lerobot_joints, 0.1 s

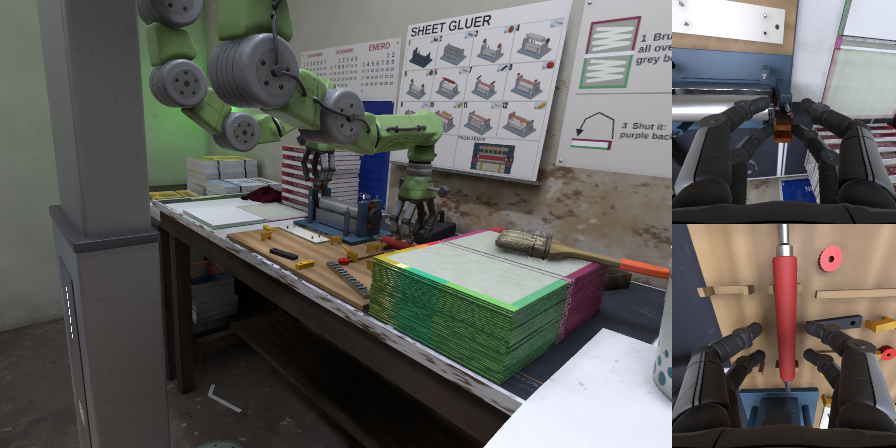R joints -6 -5 64 34 143 113 -32, 532 -149 920, 0 0 -100, -100 0 0, 47, tips 18 -31 147, 18 31 147, -18 32 147, -18 -32 146. L joints 0 5 37 75 102 158 20, 523 237 1005, 1 13 -99, -5 99 13, 34, tips 18 25 147, 18 -25 146, -18 -18 150, -18 17 150. Torso joints 828. Base. Camera -251 -766 1185, 63 74 -25, 77 -64 5
{"right_j1.pos": -5.6, "right_j2.pos": -5.2, "right_j3.pos": 64.0, "right_j4.pos": 34.0, "right_j5.pos": 143.0, "right_j6.pos": 113.5, "right_j7.pos": -31.9, "right_grip.pos": 37, "right_thumb_x.pos": 18.4, "right_thumb_y.pos": -31.3, "right_thumb_z.pos": 146.8, "right_index_x.pos": 18.4, "right_index_y.pos": 31.5, "right_index_z.pos": 146.6, "right_middle_x.pos": -18.4, "right_middle_y.pos": 31.7, "right_middle_z.pos": 146.5, "right_ring_x.pos": -18.4, "right_ring_y.pos": -31.6, "right_ring_z.pos": 146.4, "left_j1.pos": 0.4, "left_j2.pos": 4.8, "left_j3.pos": 37.3, "left_j4.pos": 75.5, "left_j5.pos": 102.4, "left_j6.pos": 158.4, "left_j7.pos": 19.5, "left_grip.pos": 27, "left_thumb_x.pos": 18.3, "left_thumb_y.pos": 24.8, "left_thumb_z.pos": 146.6, "left_index_x.pos": 18.4, "left_index_y.pos": -24.8, "left_index_z.pos": 146.5, "left_middle_x.pos": -18.4, "left_middle_y.pos": -18.0, "left_middle_z.pos": 150.2, "left_ring_x.pos": -18.4, "left_ring_y.pos": 16.9, "left_ring_z.pos": 149.9, "t1.pos": 827.8, "forward.pos": 0.0, "left.pos": 0.0, "turn_left.pos": 0.0}

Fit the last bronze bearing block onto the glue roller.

{"right_j1.pos": -5.6, "right_j2.pos": -4.9, "right_j3.pos": 63.0, "right_j4.pos": 34.8, "right_j5.pos": 143.0, "right_j6.pos": 113.5, "right_j7.pos": -32.0, "right_grip.pos": 37, "right_thumb_x.pos": 18.4, "right_thumb_y.pos": -31.4, "right_thumb_z.pos": 146.8, "right_index_x.pos": 18.4, "right_index_y.pos": 30.8, "right_index_z.pos": 146.5, "right_middle_x.pos": -18.4, "right_middle_y.pos": 31.0, "right_middle_z.pos": 146.5, "right_ring_x.pos": -18.4, "right_ring_y.pos": -31.4, "right_ring_z.pos": 146.3, "left_j1.pos": 0.6, "left_j2.pos": 6.1, "left_j3.pos": 42.1, "left_j4.pos": 65.8, "left_j5.pos": 99.4, "left_j6.pos": 161.9, "left_j7.pos": 16.0, "left_grip.pos": 27, "left_thumb_x.pos": 18.3, "left_thumb_y.pos": 24.6, "left_thumb_z.pos": 146.6, "left_index_x.pos": 18.4, "left_index_y.pos": -24.4, "left_index_z.pos": 146.4, "left_middle_x.pos": -18.4, "left_middle_y.pos": -4.7, "left_middle_z.pos": 146.1, "left_ring_x.pos": -18.4, "left_ring_y.pos": 4.4, "left_ring_z.pos": 145.9, "t1.pos": 829.7, "forward.pos": 0.1, "left.pos": 0.2, "turn_left.pos": 0.0}
